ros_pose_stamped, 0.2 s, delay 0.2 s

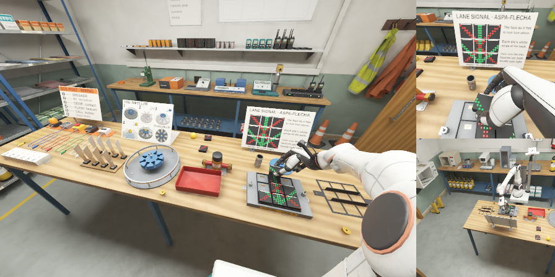R 574 -58 110, 0 53 -85, 96 -23 -15, 31, tips 21 31 177, 21 103 178, 9 64 89, -14 61 79, -31 60 73. Base. Camera 26 176 656, 79 18 -59, 23 -97 0
pose: {position: {x: 0.5739, y: -0.0579, z: 0.1099}, orientation: {x: -0.767, y: -0.580, z: -0.163, w: 0.219}}
gripper: {position: 0.0309}
thumb: {thumb_x: 0.0212, thumb_y: 0.0314, thumb_z: 0.1767}
index: {index_x: 0.0212, index_y: 0.1030, index_z: 0.1778}
middle: {middle_x: 0.0093, middle_y: 0.0640, middle_z: 0.0890}
ring: {ring_x: -0.0145, ring_y: 0.0607, ring_z: 0.0794}
little: {little_x: -0.0314, little_y: 0.0599, little_z: 0.0725}
base: {forward: 0.0000, left: 0.0000, turn_left: 0.000}

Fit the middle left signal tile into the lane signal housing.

pose: {position: {x: 0.5113, y: -0.0098, z: 0.0947}, orientation: {x: -0.703, y: -0.653, z: -0.127, w: 0.251}}
gripper: {position: 0.0157}
thumb: {thumb_x: 0.0220, thumb_y: 0.0450, thumb_z: 0.1743}
index: {index_x: 0.0227, index_y: 0.0890, index_z: 0.1754}
middle: {middle_x: 0.0093, middle_y: 0.0641, middle_z: 0.0889}
ring: {ring_x: -0.0148, ring_y: 0.0608, ring_z: 0.0794}
little: {little_x: -0.0309, little_y: 0.0598, little_z: 0.0725}
base: {forward: 0.0000, left: 0.0001, turn_left: 0.000}
